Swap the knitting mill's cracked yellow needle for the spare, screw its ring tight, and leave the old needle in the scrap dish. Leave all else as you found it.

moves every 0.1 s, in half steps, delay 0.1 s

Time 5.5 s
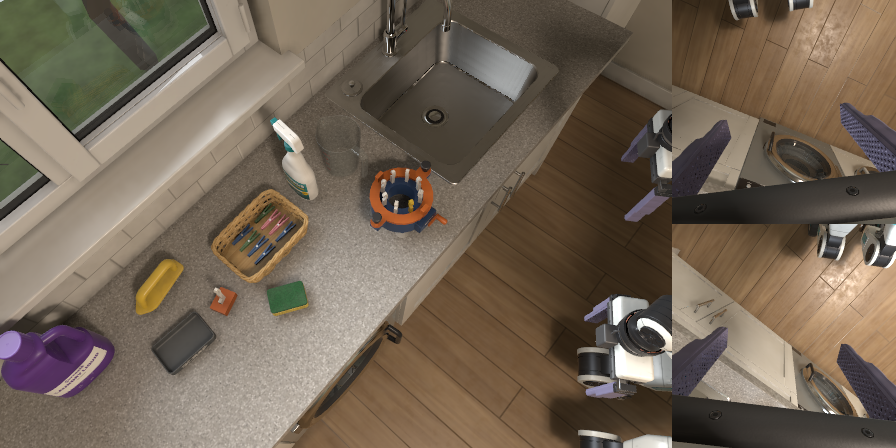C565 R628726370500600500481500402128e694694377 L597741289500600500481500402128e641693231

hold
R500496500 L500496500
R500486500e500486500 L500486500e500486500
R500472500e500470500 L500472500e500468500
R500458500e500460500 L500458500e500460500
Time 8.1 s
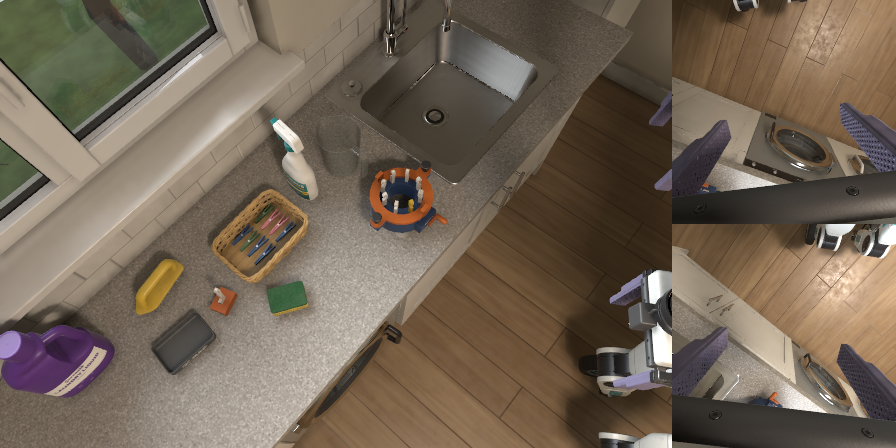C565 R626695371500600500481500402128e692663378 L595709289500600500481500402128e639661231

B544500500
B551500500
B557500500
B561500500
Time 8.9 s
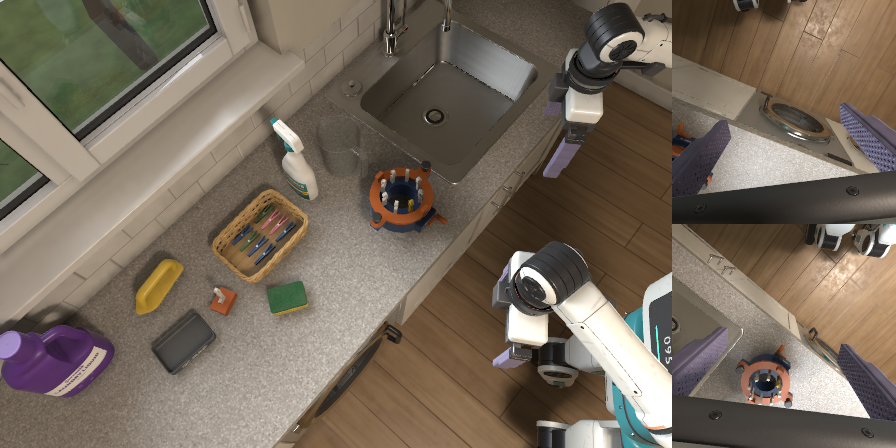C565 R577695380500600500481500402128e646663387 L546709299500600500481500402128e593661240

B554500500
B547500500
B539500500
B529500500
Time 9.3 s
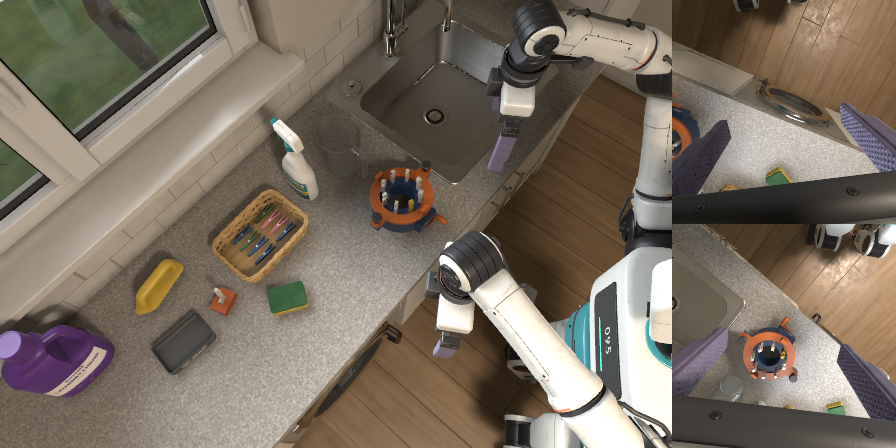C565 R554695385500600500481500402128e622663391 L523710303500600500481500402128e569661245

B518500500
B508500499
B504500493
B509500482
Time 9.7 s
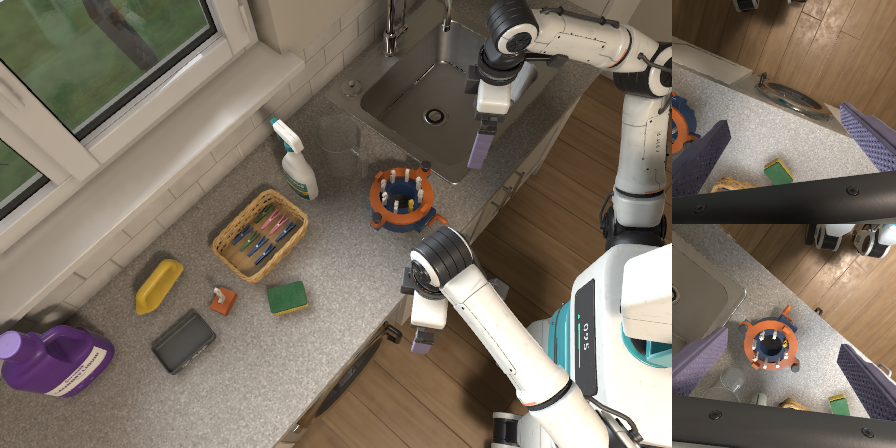C565 R547695386500600500480500402128e613663393 L516709305500600500480500402128e560661247

B517499468
R496502504 B524499455
L497502506 B529499444
R502500502 B533498436
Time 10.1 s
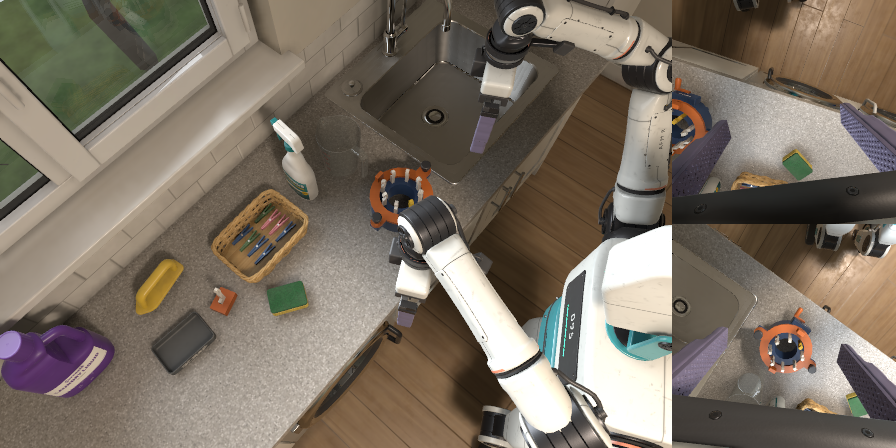C565 R551695396500600500470500405128e617663395 L511709319500600500470500405128e550661254

B536498431
B537498429
B537498429
R502500500 L500500500 B535497432
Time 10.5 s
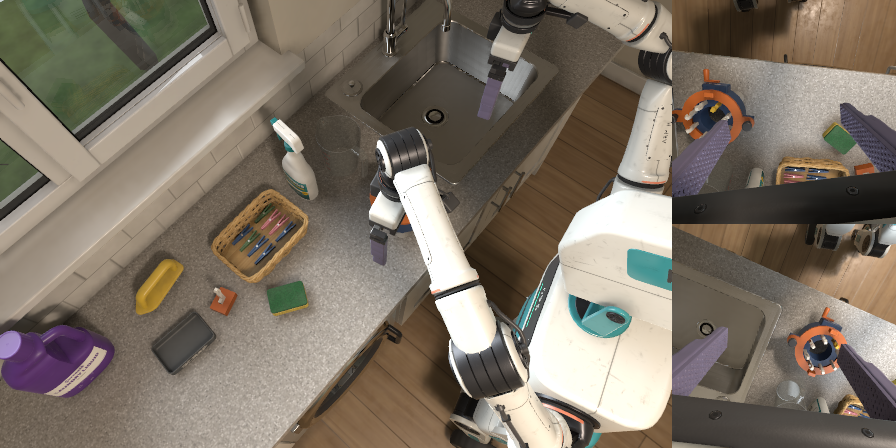C565 R561695414500600500450500413128e625663399 L505709348500600500450500413128e530661276

B532498438
B527499446
B522499457
B516499470
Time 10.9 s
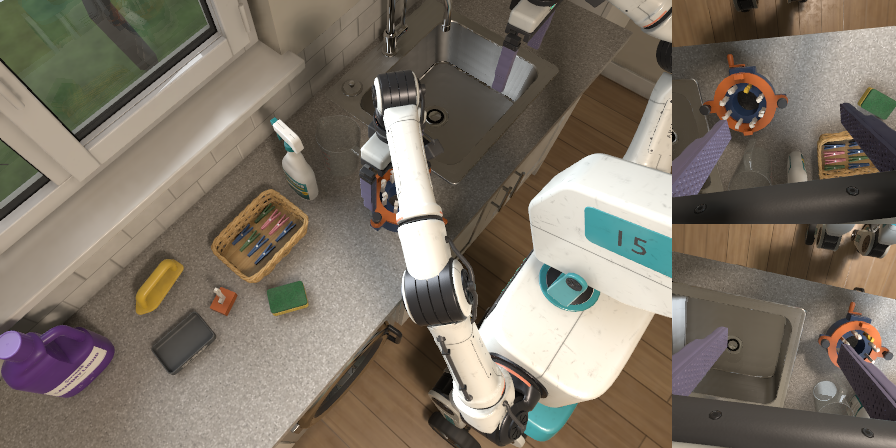C565 R573695428500600500435500424128e633663401 L506710373500600500435500424128e516662299

R500498498 L500498498 B509500483
R498498498 L498498496
hold
hold
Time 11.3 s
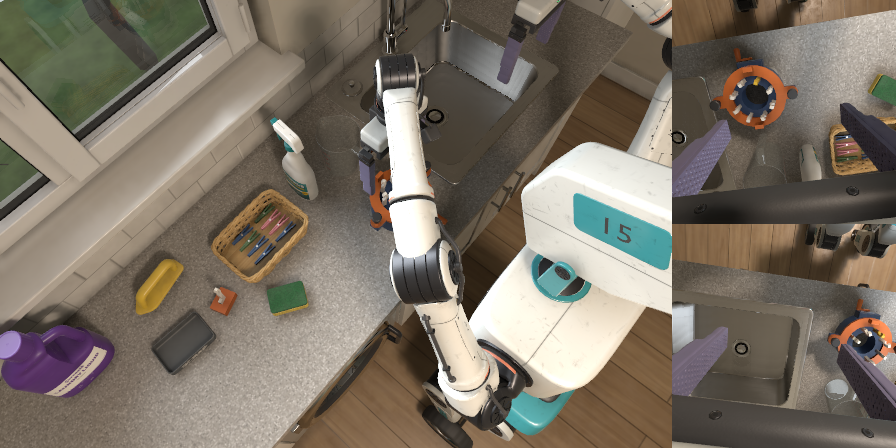C565 R576695431500600500432500427128e636663402 L506709378500600500432500427128e512661306

hold
R500502502
hold
hold
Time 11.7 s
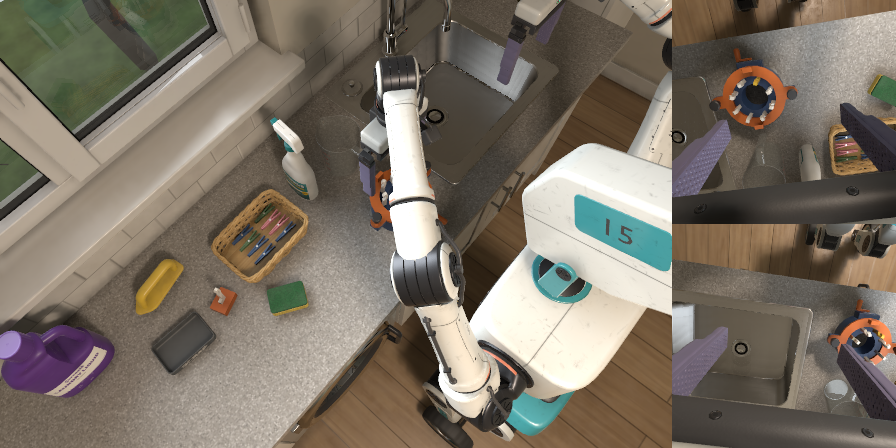C565 R576695431500600500432500427128e636663402 L506709378500600500432500427128e512661306

hold
hold
B500500496
B502500483
B504500465
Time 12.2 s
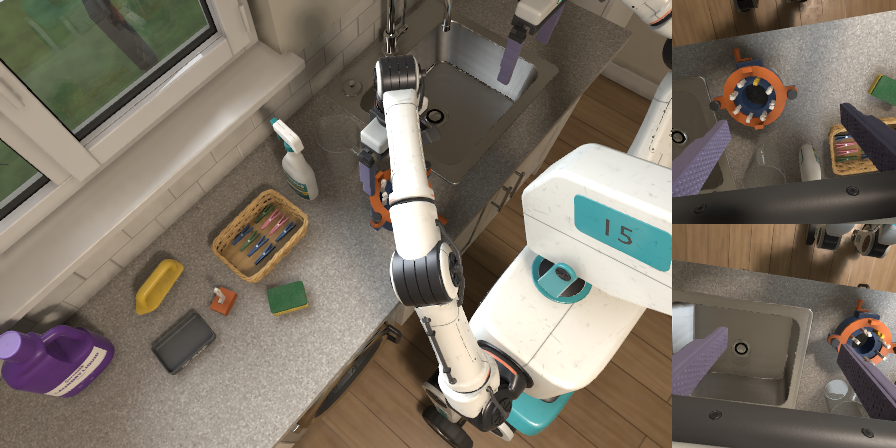C565 R576695431500600500431500427128e636663401 L506709378500600500431500427128e512661306

B506500452
R504502502 L504500504 B506500450
B505500459
L500500498 B503500475
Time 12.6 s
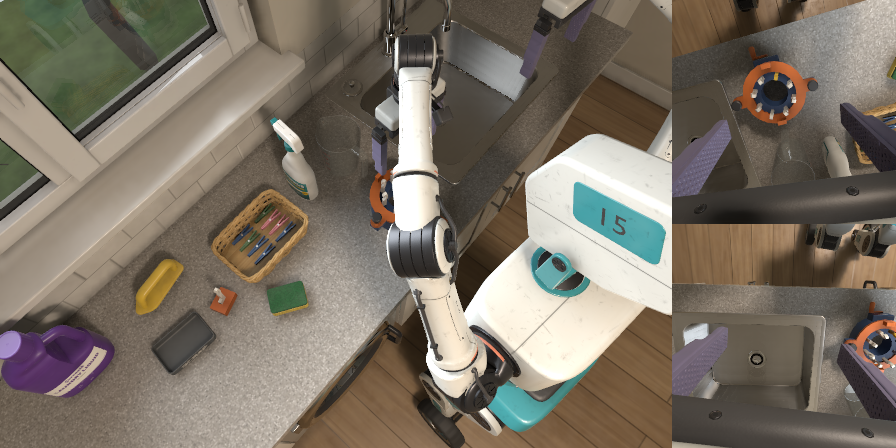C565 R591695433500600500423500437128e647663396 L515709390500600500423500437128e512661318

R496498498
L496500498
hold
hold
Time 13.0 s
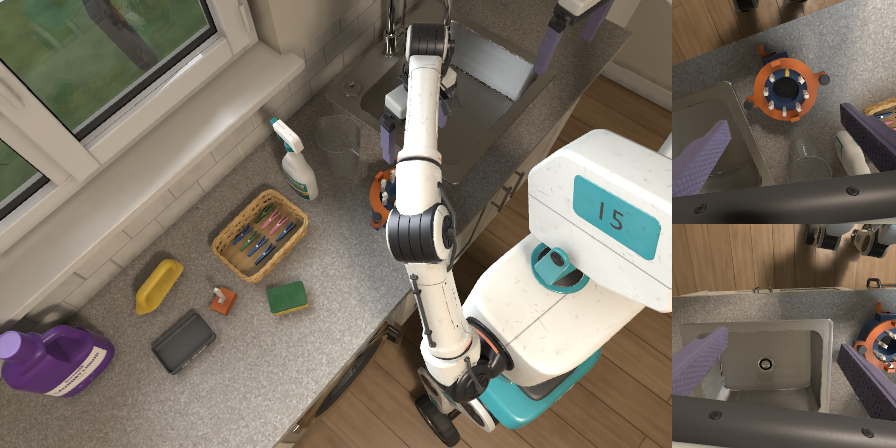C565 R596695433500600500420500440128e650663394 L518709394500600500420500440128e512661322

hold
hold
R506500501500502500500
R516500502500504502500
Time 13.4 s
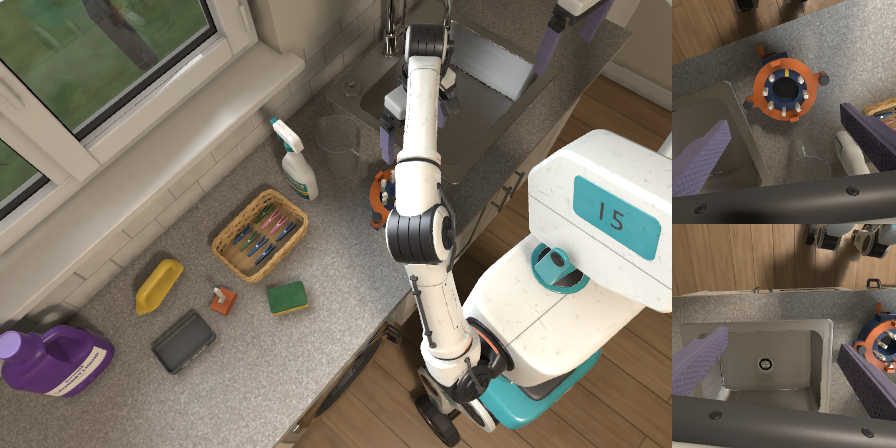C565 R596695433500600500420500440128e650663394 L518709394500600500420500440128e512661321

R528502505500506502500
R540504506502510502500e531506489
R550506507502512502500e540508486
R558508506500514504500e546514487
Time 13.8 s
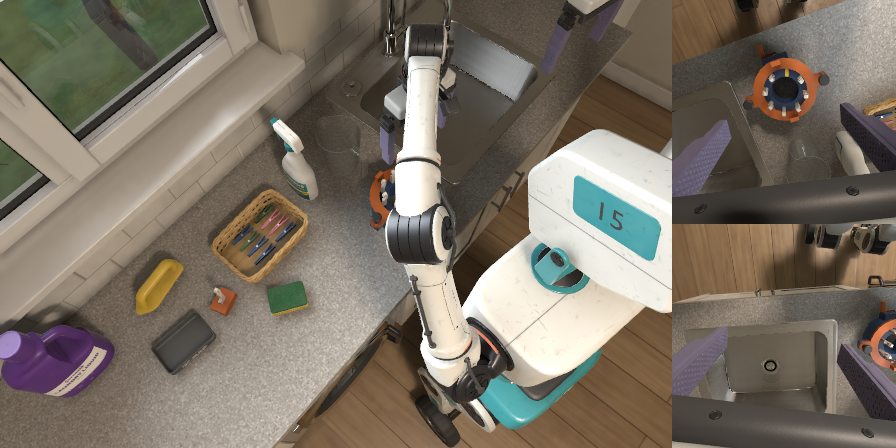C565 R602696434499600500417499444128e655664393 L518709394500600500420500440128e512661321

R566516505497514506500e554520485
R570522503497516508500e560528486
R572530501495516508500e562534486
R572538499493516507500e562542486
